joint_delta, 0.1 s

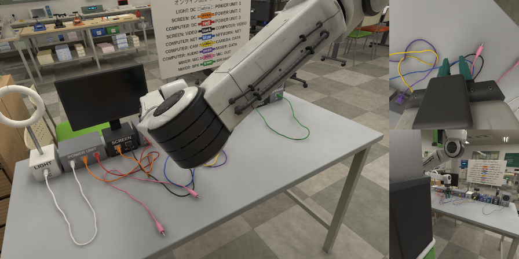R joints -98 65 113 104 -70 -82 123, 584 189 879, -15 -15 -98, -70 71 0, 25. Torso joints 552. Base. Camera 38 461 1371, 76 -37 -53, -48 -88 -7

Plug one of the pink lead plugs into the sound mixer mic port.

R482536533495498518667500 B500500500
